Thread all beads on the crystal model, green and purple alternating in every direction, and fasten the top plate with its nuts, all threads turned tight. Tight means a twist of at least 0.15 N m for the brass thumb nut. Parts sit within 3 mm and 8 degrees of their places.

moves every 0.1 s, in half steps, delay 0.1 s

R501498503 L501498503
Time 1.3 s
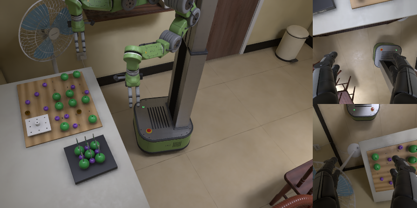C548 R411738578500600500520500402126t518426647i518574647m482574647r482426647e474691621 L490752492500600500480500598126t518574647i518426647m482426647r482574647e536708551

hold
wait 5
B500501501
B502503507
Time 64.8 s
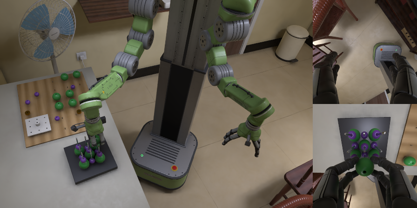C548 R453758424500600500455500589024t519480646i518520645m482520646r482480645e482704495 L617752421500600500407500538126t518574647i518426647m482426647r482574647e594709491

R501540503
R501538503
R501532503t499508497i501488497m501489497r501511497
R499520502t500503499i500496499m500496499r500504499
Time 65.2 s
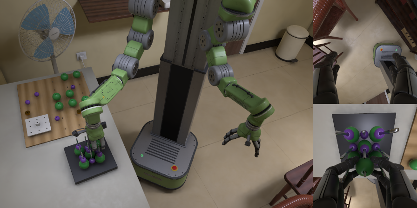C548 R453767424500600500455500589024t519480646i518520645m482520646r482480645e483707495 L617752420500600500407500538126t518574647i518426647m482426647r482574647e594709491

R499510502t500499500i500501500m500501500r500499500
Rt500499500r500499500
R501500503t500498500i500501500m500501500r500498500
Rt500498500i500502500m500502500r500498500
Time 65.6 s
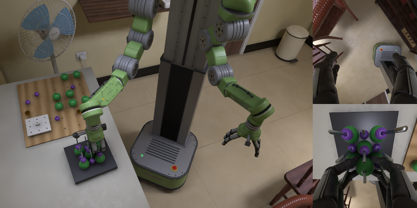C548 R453769424500600500455500589028t519478646i518522646m482522646r482478646e483709495 L617752421500600500407500538126t518574647i518426647m482426647r482574647e594709491

Rt500495500i500505500m500505500r500496500
Rt499494500i500506500m500506500r500495500
Rt499496500i500504500m500504500
Rr500498500
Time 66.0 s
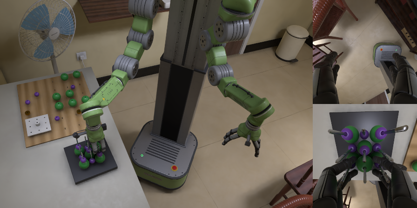C548 R453769424500600500455500589039t519472646i518527646m482527646r482473646e483709495 L617752421500600500407500538126t518574647i518426647m482426647r482574647e594709491

R499478502
R499454502
R501430503
R501416503
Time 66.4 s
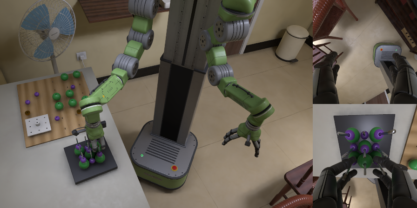C548 R453762424500600500455500589040t518472646i518528646m482528646r482472646e483707495 L617752420500600500407500538126t518574647i518426647m482426647r482574647e594709491

R501420503
R501438503
R499464502
hold
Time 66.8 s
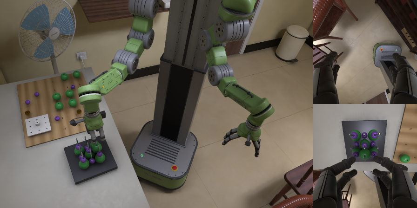C548 R453747424500600499455501589040t518472646i518528646m482528646r482472646e482701495 L617752421500600500407500537126t518574647i518426647m482426647r482574647e594709491

hold
hold
R501498503
hold
hold
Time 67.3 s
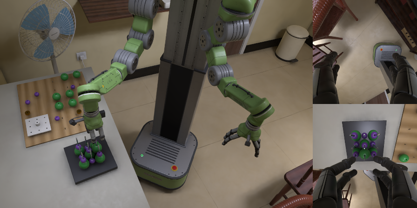C548 R453747424500600500455500589040t518472646i518528646m482528646r482472646e482700494 L617752421500600500407500538126t518574647i518426647m482426647r482574647e594709491

hold
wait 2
B501503500
B504514500
B507527500
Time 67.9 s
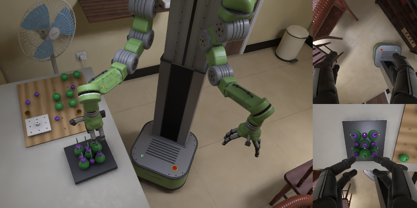C548 R454747423500600500455500589040t518472646i518528646m482528646r482472646e483700494 L617751420500600500407500537126t518574647i518426647m482426647r482574647e594709491

B509535500
B510535500
B508527500
B503513500
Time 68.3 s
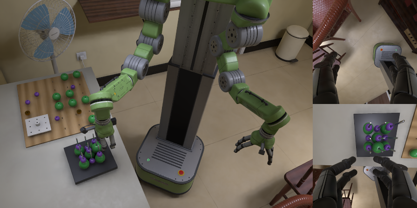C548 R467747413499600500455500589040t518472646i518528646m482528646r482472646e494699485 L631752410500600500407500537126t518574647i518426647m482426647r482574647e606709482

hold
hold
hold
hold
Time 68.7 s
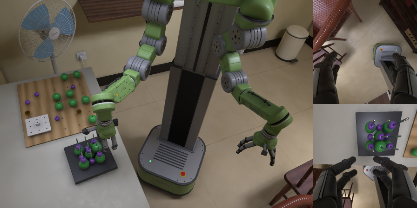C548 R466747414500600499455501589040t518472646i518528646m482528646r482472646e496700484 L630751411501600500407501538126t518574647i518426647m482426647r482574647e608709481

R515498490502500501500
R512498490
R505498498
hold
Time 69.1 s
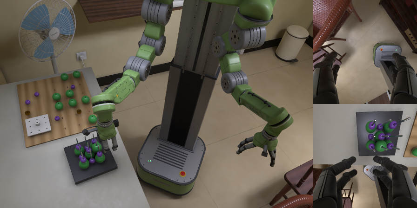C548 R468747412500600500455500589040t518472646i518528646m482528646r482472646e496699483 L632752409500600500407500537126t518574647i518426647m482426647r482574647e608709480

hold
R484494526
R474492545498502499500
R462496568500506500500
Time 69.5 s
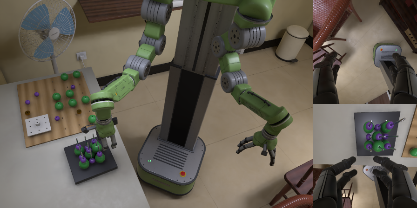C548 R466746416500600500455500589040t518472646i518528646m482528646r482472646e496699484 L631751410500600500407500538126t518574647i518426647m482426647r482574647e608709481

R451500587500508500500
R445502600500510500500
R439504606503512499500
R436510608503512499500
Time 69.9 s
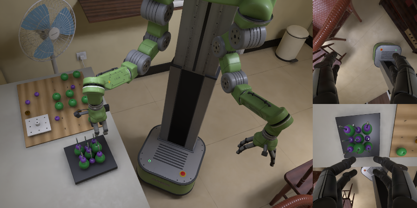C548 R455746435500600499461501592040t518472646i518528646m482528646r482472646e496702497 L631752410500600500407500538126t518574647i518426647m482426647r482574647e608709481

R437518607502512501500
R441532602502510501500
R443546599503510499500
R447554599503512499500
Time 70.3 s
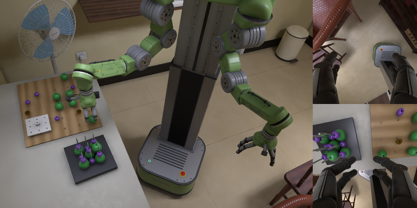C548 R441751457500600499469501595040t518472646i518528646m482528646r482472646e496704508 L631751410500600500407500538126t518574647i518426647m482426647r482574647e608709480

R454556600502512501500
R460552605501512503500
R464544610501512503500
R470534616502512501500
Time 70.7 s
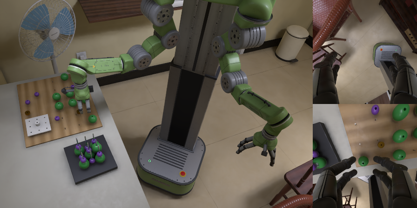C548 R431763479501600499478501597040t518472646i518528646m482528646r482472646e497710516 L631752410500600500407500538126t518574647i518426647m482426647r482574647e608709480

R477528617502510501500
R480524610502510501500
R482524597502508501500
R488526570
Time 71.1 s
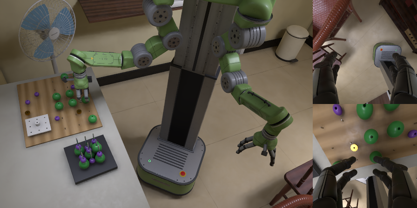C548 R425769503501600499485501599040t518472646i518528646m482528646r482472646e500712522 L631751410500600500407500538126t518574647i518426647m482426647r482574647e608709480

R494524542502502501500
R497514519
hold
hold
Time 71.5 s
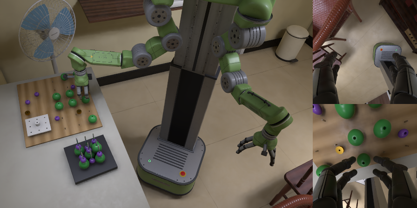C548 R424774511501600499487501599040t518472646i518528646m482528646r482472646e500713523 L631751410500600500407500538126t518574647i518426647m482426647r482574647e608709480

R502498501
hold
hold
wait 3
R504512497
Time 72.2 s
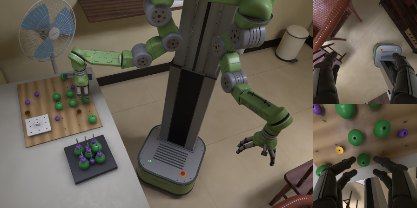C548 R424773511500600500487500599040t518472646i518528646m482528646r482472646e500713523 L631751410500600500407500538126t518574647i518426647m482426647r482574647e608709480

R507524495
R506534497
R504536497
R503532499
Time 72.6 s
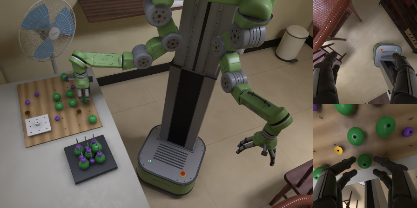C548 R425778510500600500487500599040t518472646i518528646m482528646r482472646e500715523 L631751410500600500407500538126t518574647i518426647m482426647r482574647e608709480

R502522501t500502500i500498500m500498500r500501500
R501514503t500508500i500493500m500492500r500507500
R501508503t500505500i500496500m500496500r500505500
R502504501t500504499i500494499m500494499r500506499
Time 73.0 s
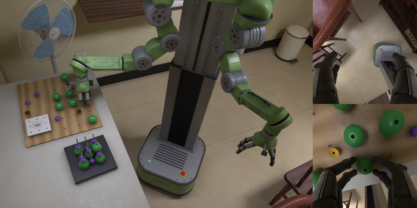C548 R425784509500600500487500599035t518475646i518526646m482525646r482474646e500717523 L631751410500600500407500538126t518574647i518426647m482426647r482574647e608709480

Rt500507498i500488497m500488497r500511497
Rt500512496i500482494m500482494r500517495
Ri500484495m500484494r500515495
Rr500515495
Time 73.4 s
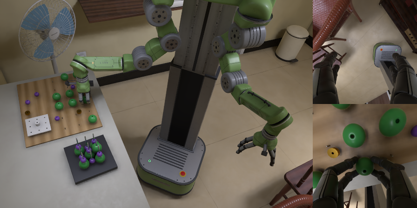C548 R425784509500600500487500599028t518478646i518521646m482521646r482478645e501717523 L631751410500600500407500538126t518574647i518426647m482426647r482574647e608709480

Rt500506498i500491497m500491497r500509497
R500496500
R500482500
R500462500
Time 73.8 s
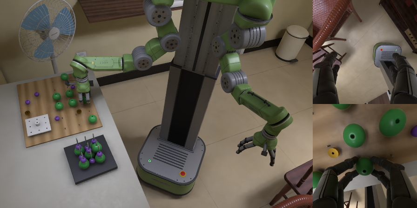C548 R425784509500600500487500599028t519478646i518522646m482521646r482478645e501717523 L631751410500600500407500538126t518574647i518426647m482426647r482574647e608709480

R503432495500498500500
R505412482t500507498i500490497m500489497r500510497
R511414449501494498500t500509497i500488496m500488496r500512496
R516426414501488498500t500510496i500486495m500486495r500514495
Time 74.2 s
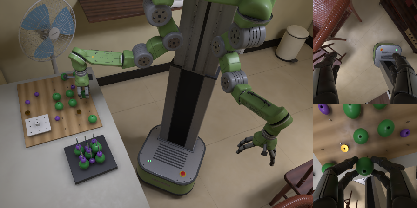C548 R425769506500600500485500599028t519478646i518522646m482521646r482478645e501713523 L631751410500600500407500538126t518574647i518426647m482426647r482574647e608709480

R521442393501484498500t500511496i500485495m500485495r500515495
R521452384498486499500
R523456381498486499500
R523456381498484499500
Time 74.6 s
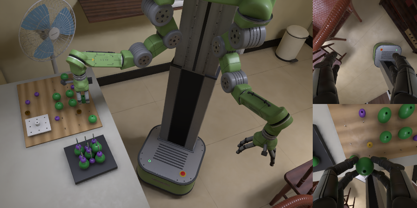C548 R430756483500600500475500597027t519479646i518521645m482521646r482479645e498708518 L631752410500600500407500538126t518574647i518426647m482426647r482574647e608709480

R523456383498484499500
R523458383498486499500
R525464380498486499500
R524474377498486499500
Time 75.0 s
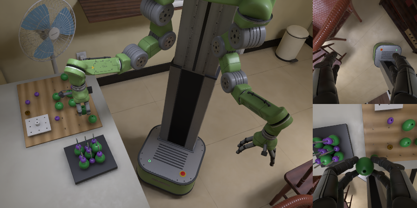C548 R435748457500600501464499593027t519479646i518521645m482521646r482479645e492703508 L631751410500600500407500538126t518574647i518426647m482426647r482574647e608709480

R523486383498486499500
R521496396497488501500
R516502423
R509502448497498501500
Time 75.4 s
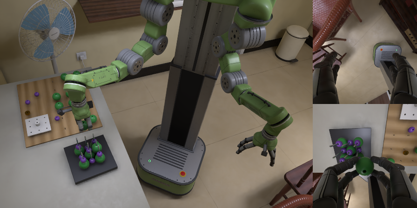C548 R440746433500600501456499590027t519479646i518521645m482521646r482479645e487699493 L631752410500600500407500538126t518574647i518426647m482426647r482574647e608709481

R506500476
hold
Rt499508497i501488496m501488496r501512496
Rt499506498i501491497m501491497r501509497
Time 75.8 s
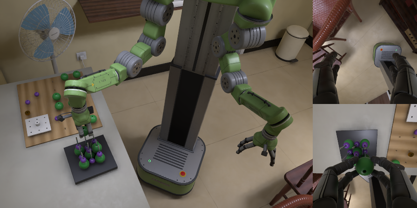C548 R441746428500600500455500589027t519479646i518521645m482521646r482479645e486698488 L631752410500600500407500538126t518574647i518426647m482426647r482574647e608709481

R499500502i501491497m501491497r501509497
R499510502m501491497r501509497
R501518503m501490497r501509497
R501518503
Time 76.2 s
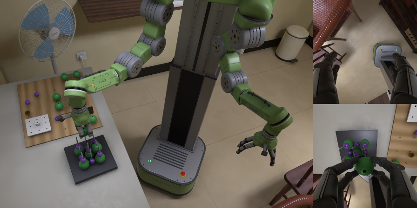C548 R441747428500600500455500589028t518478646i518522645m482521646r482478645e486699488 L631752410500600500407500538126t518574647i518426647m482426647r482574647e608709481

R501512503
R501512503
R501514503
R502518501
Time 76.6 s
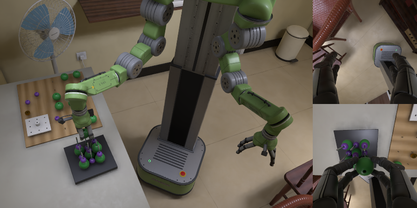C548 R441751428500600500455500589028t518478646i518522645m482521646r482478645e486701489 L631751410500600500407500538126t518574647i518426647m482426647r482574647e608709481

R502524501
R501536503
R501544503
R499546502
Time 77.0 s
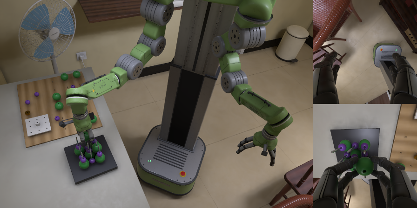C548 R441758428500600500455500589028t518478646i518522645m482521646r482478645e487703489 L631752410500600500407500538126t518574647i518426647m482426647r482574647e608709481

R499540502t500505499i501492498m501492498r501508498
R501526503t500502499i500497499m500497499r500503499
R502512501t500499500i500501500m500501500r500499500
Rt500499500i500501500m500501500r500499500
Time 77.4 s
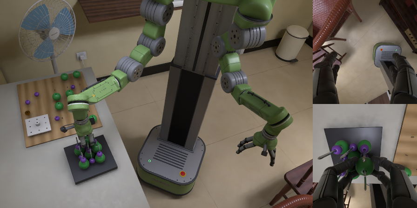C548 R441765428500600500455500589029t518477646i518522646m482522646r482478645e487707490 L631752410500600500407500538126t518574647i518426647m482426647r482574647e608709481

Rt500498500i500502500m500502500r500498500
Rt500498500i500502500m500502500r500498500
Rt500498500i500502500r500498500
Rt500498500i500502500m500502500r500498500
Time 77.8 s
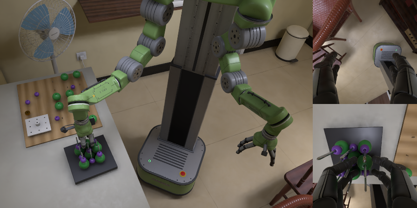C548 R441766428500600500455500589034t518475646i518525646m482524646r482476646e487707490 L631752410500600500407500538126t518574647i518426647m482426647r482574647e608709481

R501494503i500502500m500503500r500498500
R501472503t500498501i500502501r500498501
R499448502r500498501
R499428502
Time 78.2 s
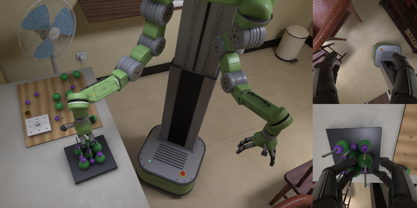C548 R441762428500600500455500589038t518473646i518527646m482527646r482473646e487706490 L631752410500600500407500538126t518574647i518426647m482426647r482574647e608709481

R497420510
R488436535501506498500m500501501
R475462564501516498500
R462488589501524498500
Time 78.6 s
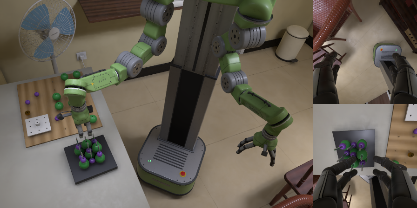C548 R439747432500600499458501591039t518472647i518528647m482528647r482472647e486700491 L631752410500600500407500538126t518574647i518426647m482426647r482574647e608709481

R455506605500530500500
R455522610503532499500
R456534608503534499500
R456540604502534501500
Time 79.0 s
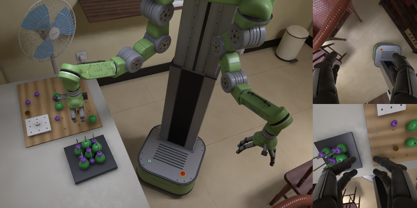C548 R429749454501600499479501598039t518472647i518528647m482529647r482472647e487703502 L631751410500600500407500538126t518574647i518426647m482426647r482574647e608709481

R457542602502532501500
R457542602502532501500
R458544605502534501500
R458544605502534501500
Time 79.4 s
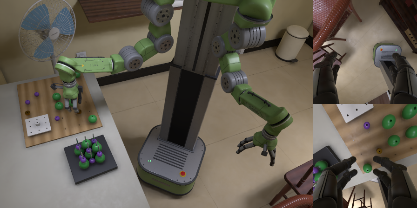C548 R419759476500600499504501600039t518472647i518528647m482529647r482472647e487708511 L631752410500600500407500538126t518574647i518426647m482426647r482574647e608709480

R458542600500532500500
R463540591500528500500
R470540577502522501500
R479534552502514501500
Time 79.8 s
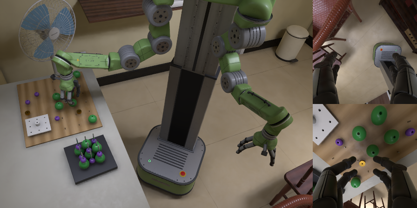C548 R411768497501600499527501596039t518472647i518528647m482529647r482472647e484712517 L631751410500600500407500538126t518574647i518426647m482426647r482574647e608709480

R489526530
R495514513
hold
R502498501501500503500
